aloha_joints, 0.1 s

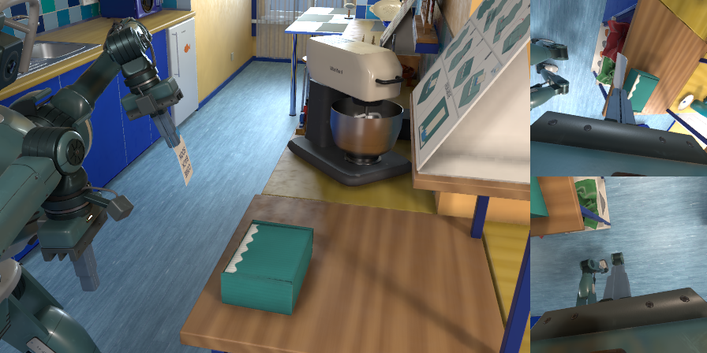R joints 100 59 -66 134 -68 107 -101, 304 -208 179, 9 2 -100, -1 -100 -2, 0. L joints 146 57 -103 134 114 -89 163, 326 196 245, 39 0 -92, 92 -2 39, 0. Torso joints 329. Base. Camera 623 -831 658, -9 90 -42, 99 10 1
[2.552, 1.001, -1.797, 2.332, 1.982, -1.557, 2.845, 0.00, 1.742, 1.035, -1.160, 2.336, -1.189, 1.860, -1.761, 0.00, 0.329, 0.000, 0.000, 0.000]

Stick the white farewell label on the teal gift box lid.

[2.486, 0.928, -1.818, 2.324, 1.853, -1.462, 2.886, 0.00, 1.683, 0.973, -1.192, 2.202, -1.253, 1.811, -1.756, 0.00, 0.329, 0.000, 0.000, 0.000]
